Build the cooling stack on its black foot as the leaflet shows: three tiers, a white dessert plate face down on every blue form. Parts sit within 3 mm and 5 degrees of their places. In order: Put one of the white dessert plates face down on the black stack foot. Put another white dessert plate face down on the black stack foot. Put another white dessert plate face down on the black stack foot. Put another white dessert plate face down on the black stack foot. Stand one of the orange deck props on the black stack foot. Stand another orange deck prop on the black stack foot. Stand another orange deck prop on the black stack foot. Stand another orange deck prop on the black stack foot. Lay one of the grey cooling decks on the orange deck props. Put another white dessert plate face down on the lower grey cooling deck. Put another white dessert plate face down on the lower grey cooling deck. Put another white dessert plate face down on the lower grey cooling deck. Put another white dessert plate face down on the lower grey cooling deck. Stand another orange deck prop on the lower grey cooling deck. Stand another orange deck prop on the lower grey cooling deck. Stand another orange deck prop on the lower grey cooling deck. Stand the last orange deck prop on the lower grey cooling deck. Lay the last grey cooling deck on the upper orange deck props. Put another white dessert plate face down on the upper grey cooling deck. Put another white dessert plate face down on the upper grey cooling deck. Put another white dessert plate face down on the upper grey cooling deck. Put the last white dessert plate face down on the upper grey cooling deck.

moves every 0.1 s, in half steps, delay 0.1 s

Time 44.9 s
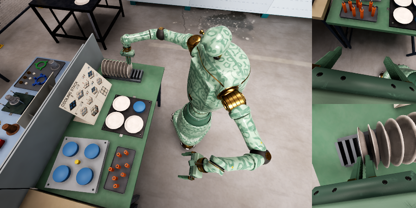C561 R436751491496597475402501518002e510692514 L532726272436577508525511596110e635707282

hold
R502490501
R502476501
R501452498
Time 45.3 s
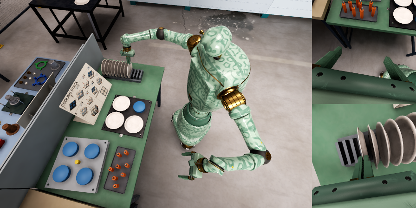C561 R436749491496597475402501518002e510691514 L532726272436577508526511596110e635707282

R504426495
R513424477502498507500
R528446443504498518500
R537472418505498526500
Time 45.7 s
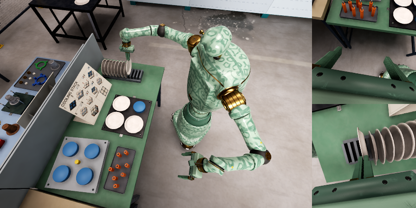C561 R439734485489597477402493518002e513686519 L532726272436577508526511596110e635707282

R541490410506498532500
R540500407506498535500
R543506407506498535500
R542510409506498535500
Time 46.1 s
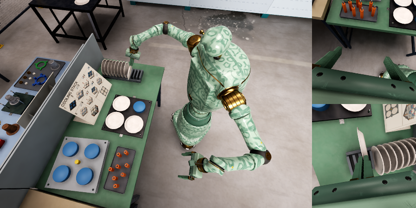C561 R446733467468593482406470516002e519686524 L532726272436577508525511596110e635707282

R540512407506498535500
R540514407506498535500
R542516409508496536500e470532467
R541520410507498538500e462542454
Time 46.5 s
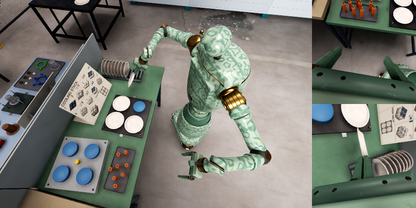C561 R455736447444582486417445512002e517690522 L532726272436577508525511596110e635707282

R538520411507498538500
R538524413508498536500
R538526413508498536500
R538530413507498538500
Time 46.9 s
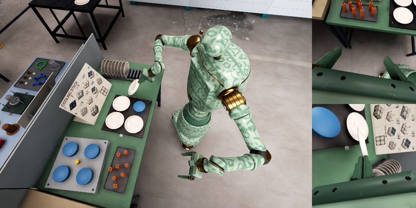C561 R464741427424564489435424506002e508702508 L532726272436577508525511596110e635707282

R538534416507500538500
R539540419507500538500
R536548422508498536500e515568408
R534556433507498533500e517552418
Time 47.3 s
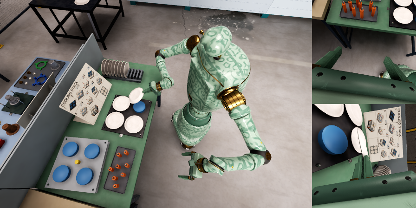C561 R473751406408537491462407501002e508725482 L532726272436577508525511596110e635707282

R528564443507498530500e522546429
R519562462505498524500e520534447
R509550482
R502530497502498501500
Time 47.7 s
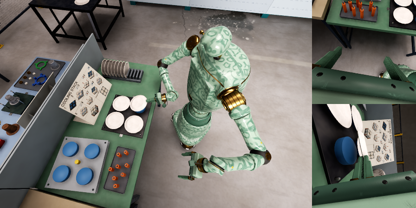C561 R477762397403521491479402498002e512732471 L532726272436577508525511596110e635707282

R500512503
hold
hold
hold
R500510500500500503500
